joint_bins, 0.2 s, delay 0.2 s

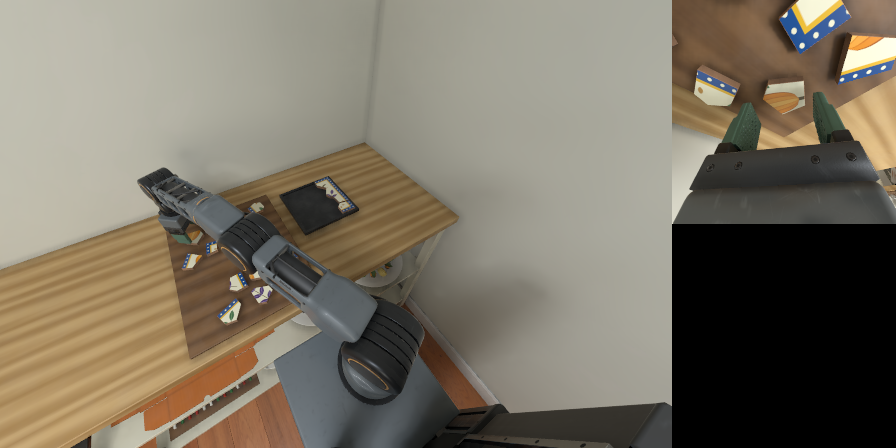R joints -26 72 26 2 79 -30, 651 289 53, 4 5 -100, -82 57 0, 66. Torso joints 462. Base. Camera 7 128 646, 56 -33 -76, -51 -86 0

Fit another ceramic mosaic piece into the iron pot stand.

128 133 123 128 129 128 159 128 128 128 128
